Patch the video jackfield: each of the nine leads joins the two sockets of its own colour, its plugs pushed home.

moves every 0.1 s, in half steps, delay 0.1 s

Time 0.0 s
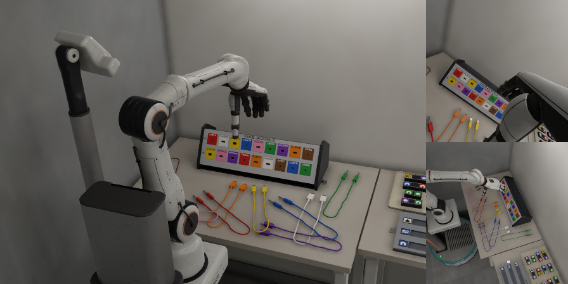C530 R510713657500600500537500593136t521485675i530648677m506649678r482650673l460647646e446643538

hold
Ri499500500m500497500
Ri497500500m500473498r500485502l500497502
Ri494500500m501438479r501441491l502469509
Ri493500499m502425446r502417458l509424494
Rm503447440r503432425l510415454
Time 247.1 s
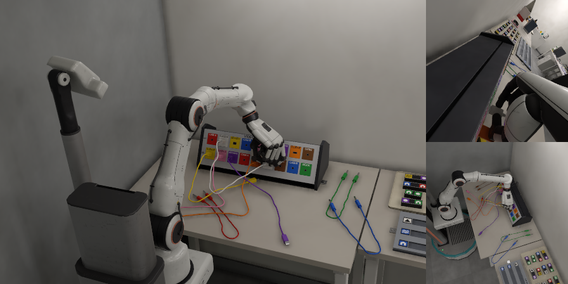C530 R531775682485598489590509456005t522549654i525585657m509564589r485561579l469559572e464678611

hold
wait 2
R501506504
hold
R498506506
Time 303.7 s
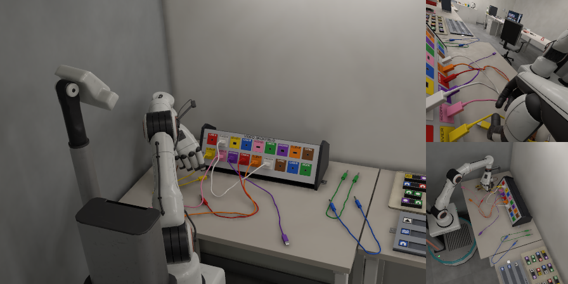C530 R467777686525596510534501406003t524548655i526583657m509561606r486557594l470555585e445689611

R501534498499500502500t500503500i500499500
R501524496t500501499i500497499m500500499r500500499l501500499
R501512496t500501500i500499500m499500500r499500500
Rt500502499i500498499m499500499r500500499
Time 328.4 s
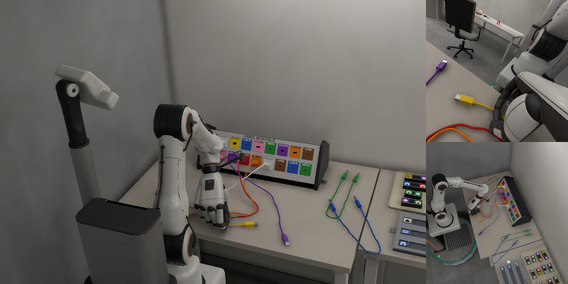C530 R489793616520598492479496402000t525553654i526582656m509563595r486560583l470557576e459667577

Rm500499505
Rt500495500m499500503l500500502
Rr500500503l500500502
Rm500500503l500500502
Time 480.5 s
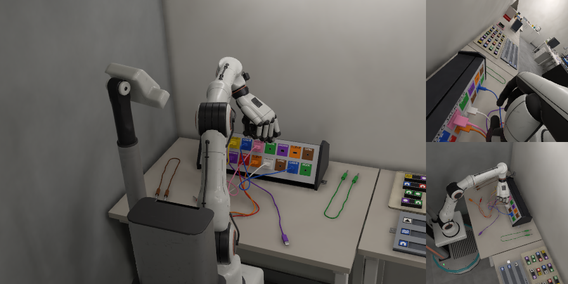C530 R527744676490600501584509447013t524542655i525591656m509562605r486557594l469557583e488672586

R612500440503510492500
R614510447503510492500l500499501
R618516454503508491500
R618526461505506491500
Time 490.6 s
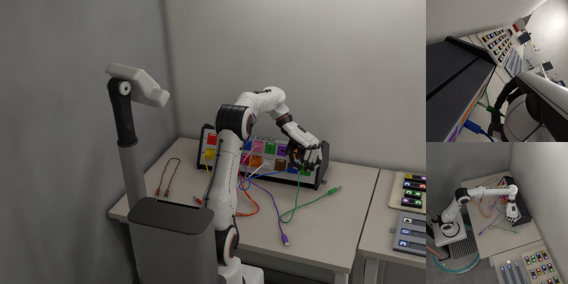C530 R563770660487595472592501461000t525552655i527579657m510564589r485561579l469559572e501679593

Rt502514493i502486491
Rt502516491i502483489
Rt501513493i501485491r500501499
Rt501516492i500482489
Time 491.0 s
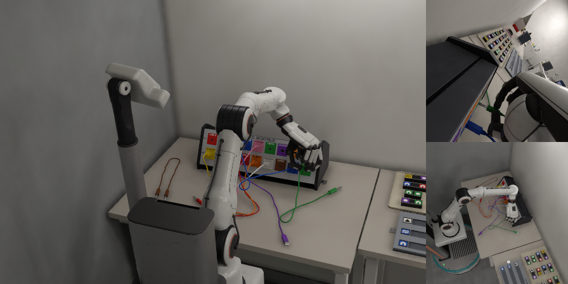C530 R563770661487595472592501461000t526553655i530580658m510564589r485561579l469559572e502679594

R498496499503498499500t502519490i501480487
Rt503518490i503482488
Rt503514493i502485491m500501499l500501500
R501498498t503513493i502486491
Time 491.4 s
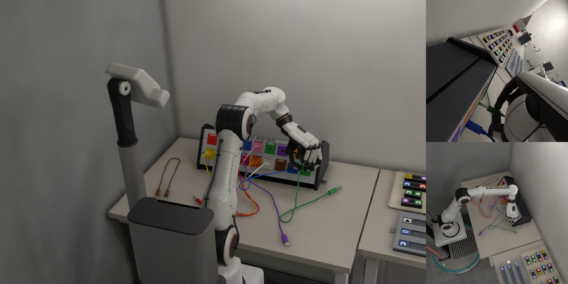C530 R563770661488595473592501462000t525552655i528579657m510564589r486562579l469560572e502679594

Rt502515493i501484490
Rt503518491i502482488m500500501
Rt503515492i503485490
Rt504518491i504482489l501499500
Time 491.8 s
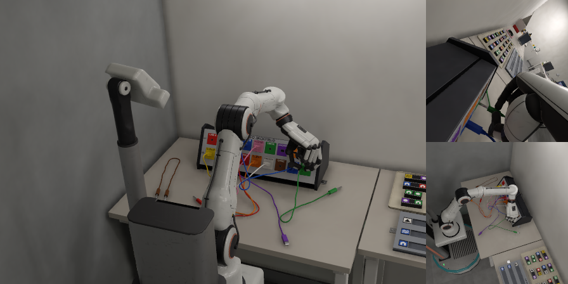C530 R563770661488596473593501462000t525552655i526579657m509565588r486562579l468560572e502679594

Rt504521489i505480487
Rt504523487i505478485
Rt505527484i506475482
R502500501
R503502503
R504504506
R504504508
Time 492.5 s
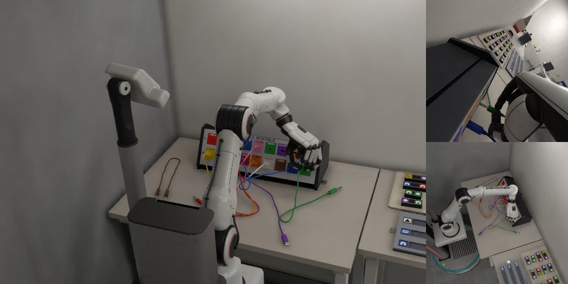C530 R563770662488596473593501462000t525552655i526579657m509565589r486562579l469559572e502679594

R504502506
R504502506
hold
hold
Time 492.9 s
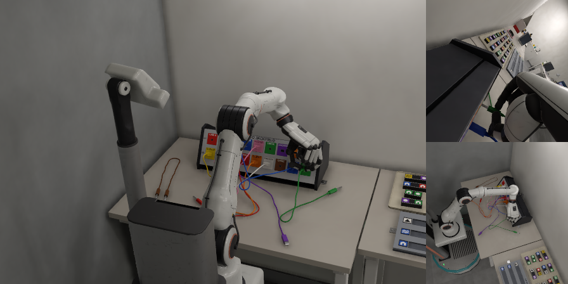C530 R564771663488595473593501462000t524553655i526579657m509565589r486562579l469559572e502681596

R502502505
R504502506
R504504506
R504504506
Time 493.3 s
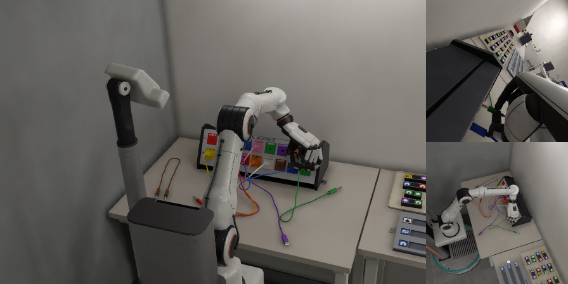C530 R564772663488596473593501462000t524553655i526579657m509565589r486562579l469559572e503681596

R504504506
hold
hold
R503500503
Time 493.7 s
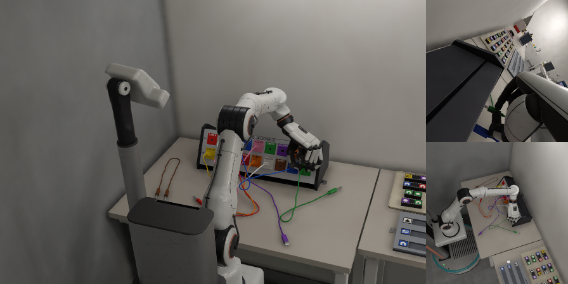C530 R564772664488596473592501462000t524553655i526579657m509565589r486562579l469559572e503681597

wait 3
R502498501t503514493i503486492
R501498498t500499500i500499500
Ri500501500
Rt500498500i500502500
R499498497t500498500i500503500
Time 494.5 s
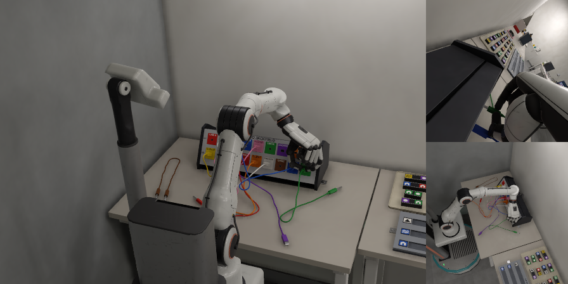C530 R564772664488596473593501462000t524551655i526580657m509565589r486562579l469559572e503681597

R498496495t500497500i499503500
R493494485511504500500t500493500i498508500m500498506r500498505l501498505
R488492473522510499500t501495500m500497510l500498504
R488490468530512500500i500504500m500497511r500497509l501497508
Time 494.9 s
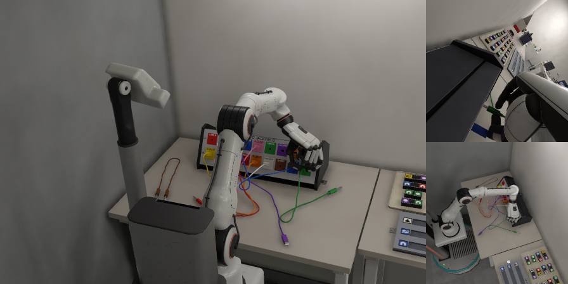C530 R563772662488597478592503460008t524546655i525586657m509563593r486560582l469558574e501677591

R490494475532512501500m499500508r500499506l501499505
R495496485521508501500m499501506r500501505
Rm500500503r500500503l501500502
Rm500500502r500500503l501500502
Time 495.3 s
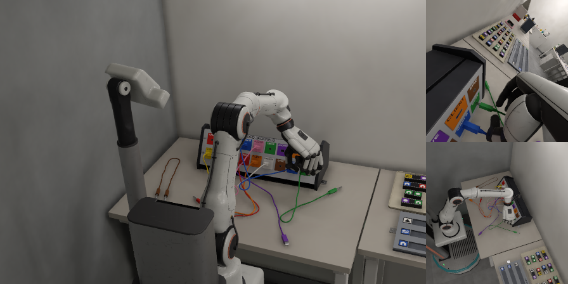C530 R562771659486599497589511455010t525544655i525589657m509562603r486559589l469556580e499672582

Rl500500502
Rt500503499i500496499m500500501r500498503l500500503
Rt500505499i500494499
R501500498501500498500
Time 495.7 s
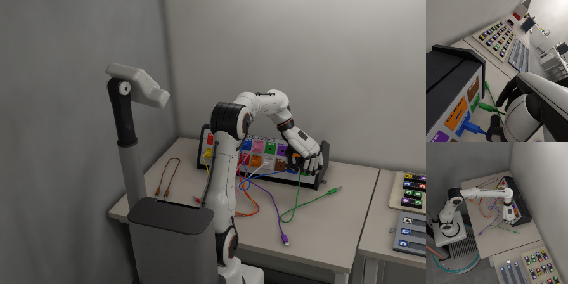C530 R562771659486599497589511455009t525545655i525588657m509561605r486558592l469556583e499672582

Rt500503500i501495500
R500500500t500502500i501495500
Rt500502500i501495500
Rt500503500i500495500
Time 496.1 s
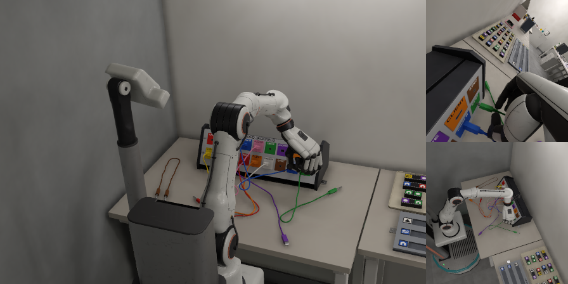C530 R562771659487599497589510455000t525550654i526581657m509561605r486557594l469556584e499672582

Rt500504500i500495500
Rt500504500i500495500
R501500503t500499500i500499500
R502502505t501510495i502490494m500501498r500501498l501500499
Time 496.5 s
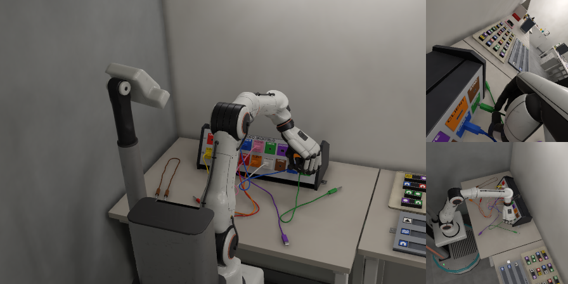C530 R562771659487599497589510455000t525553655i526576657m509561605r486557594l469556584e499672582

R502506511t503520489i504480487m500500496r500500496l501501496
R503506516t505528484i506474482m500500495r500500496
R503510520m500500495r500500496l501501496
R503512527m500500495r500500496l501501497
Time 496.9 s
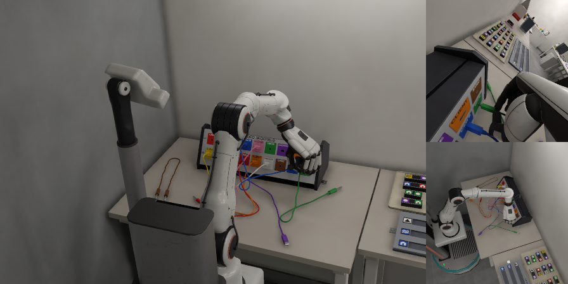C530 R562772661487599497588510454000t523554654i526576657m509562600r486557590l470557581e500673585

R503512527m500500496r500501496l501501497
R502510524m500500496r500501496l500501497
R503510522i506473482m500500496r500501496l500501497
Rm500500496r500501496l500501497
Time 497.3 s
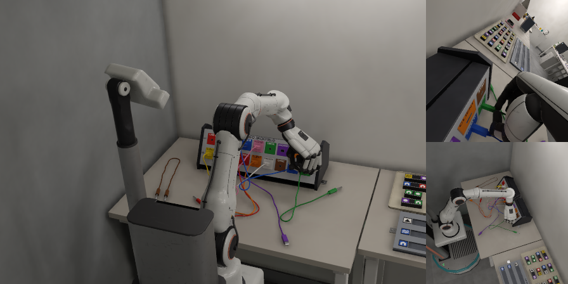C530 R563773663487599497588510453000t523555654i526577657m509562595r486558585l470558577e500674586

R504506514m500501496r499501496l500501497
R501502509
R502500505m500502498r499502498l500500498
R501498503
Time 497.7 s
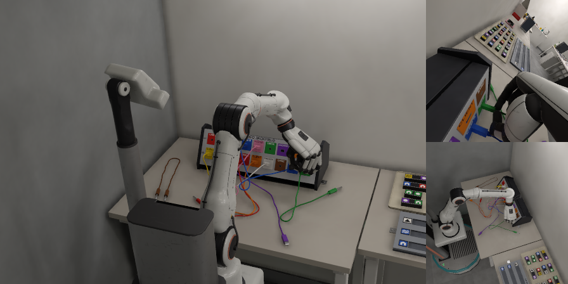C530 R563773663487599498588510454000t523555654i526577657m510563590r486559581l469560573e500674586

hold
hold
R499498504t505523486i506476484m500500501l500500501
R499498502t503510494i502491492m500500503r500498503l501499502
R498494499t501493500i499508498m499499508r500498509l501498506
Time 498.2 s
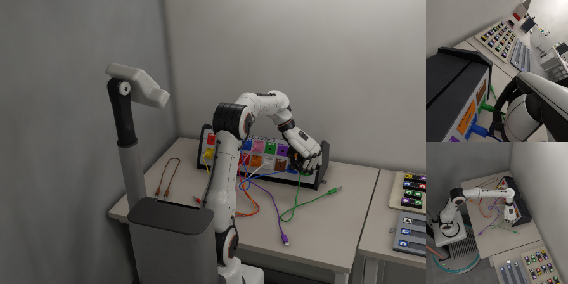C530 R563773663487599497588510454000t523555654i526576657m510564589r485560580l469559572e500674586

R497488497t501487502i498514500m499498509r500498512l501497510
R494474494499496502500t500485503i498515501r500499509
R486464493499490504500t500492500i499508501m500500503r500499504l501499505
R472456496497478508500t500499499i500501500m500500503r500500502
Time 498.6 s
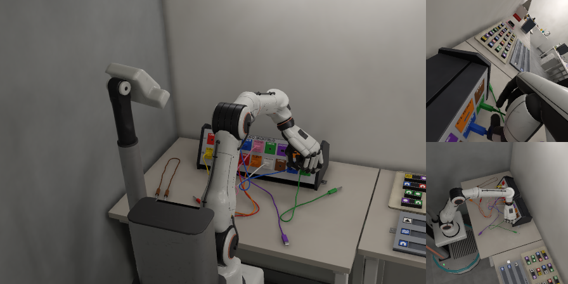C530 R562770662486599496589511457014t524542656i524591656m509562599r486557592l469556583e499672583

R453452501496464511500m500500503l501500502
R437452505495448515500m500500503
R422456511495438520500m500500503
R412462514495432521500m500500503
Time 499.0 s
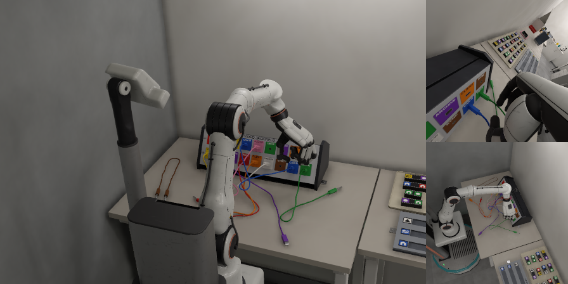C530 R552761662481598489597517481013t524542655i525591657m509562602r486557594l470556585e495669577

R407464516495428521500
R406468516495430520500
R401470516497428520500m500500501
R399476515499428521500
